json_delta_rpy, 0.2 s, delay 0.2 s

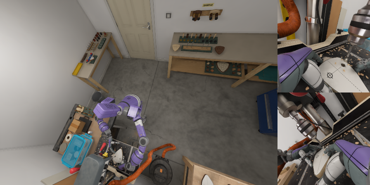R 515 56 232, 13 95 -28, 99 -15 -3, 96, tips 15 -12 123, 22 105 124, 4 107 125, -12 107 122. L 630 147 206, -28 -61 -74, -91 42 0, 65, tips 15 8 124, 15 -101 125, 6 -43 74, -10 -40 66. Base. Camera 180 548 1553, -30 -31 -90, -30 93 -21

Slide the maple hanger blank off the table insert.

{"right": {"position": {"x": 0.4, "y": 1.5, "z": 0.2}}, "left": {"grip": 0.53, "thumb": {"thumb_x": -0.1, "thumb_y": 0.7, "thumb_z": 0.2}, "index": {"index_x": 0.0, "index_y": 0.9, "index_z": 0.3}}}
